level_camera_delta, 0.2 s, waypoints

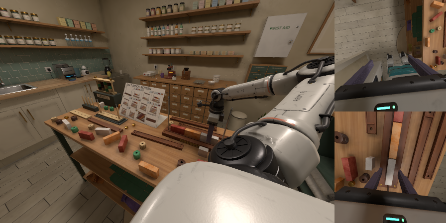R 251 444 509, 0 100 0, 46 0 89, 58. L -299 31 -33, 0 100 0, 46 0 89, 128. Base. Head -63 29. Camera 522, 0 48 88, 100 0 0

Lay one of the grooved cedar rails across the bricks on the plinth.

R500460510499500500500 L500500500 B500500500 E502500
